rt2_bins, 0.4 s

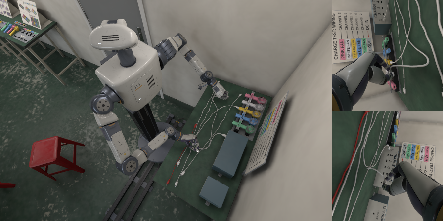R 462 24 90, 80 -21 -57, 29 96 5, 4, tips 15 33 124, 16 59 125, 6 45 62, -10 43 56, -22 42 51. L 383 493 90, 53 54 -65, -75 66 -5, 2, tips 14 -34 124, 16 -57 126, 7 -45 62, -10 -44 56, -22 -42 50. Base. Camera 647 -280 1214, -41 30 -86, 73 68 -11

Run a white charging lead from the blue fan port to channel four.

0 132 155 125 128 128 178 255 127 128 127 128 127 127 128 128 128 128 128 128 128 128 128 138 100 126 140 116 74 255 129 123 126 129 132 125 128 128 128 128 128 128 128 128 128 128 128 128
